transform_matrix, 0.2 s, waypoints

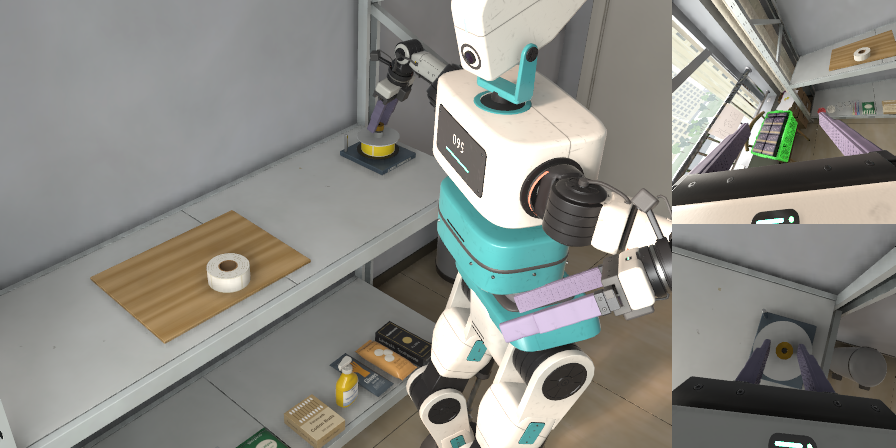R 16 -793 853, 20 -30 -93, -81 -59 1, 50. L 274 472 1226, 79 -36 -50, -57 -73 -39, 128. Base. Camera 727 1168 1904, -24 -80 -56, -96 29 0
right matrix: 0.552 -0.809 0.204 0.016 -0.750 -0.588 -0.302 -0.793 0.364 0.014 -0.931 0.853; gripper: 0.050
left matrix: 0.224 -0.567 0.792 0.274 -0.587 -0.728 -0.355 0.472 0.778 -0.385 -0.496 1.226; gripper: 0.128
base: 0.000 0.000 0.000

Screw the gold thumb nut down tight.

right matrix: 0.600 -0.792 0.116 0.016 -0.774 -0.611 -0.167 -0.793 0.203 0.011 -0.979 0.852
left matrix: 0.225 -0.567 0.792 0.274 -0.587 -0.728 -0.354 0.472 0.778 -0.385 -0.497 1.226
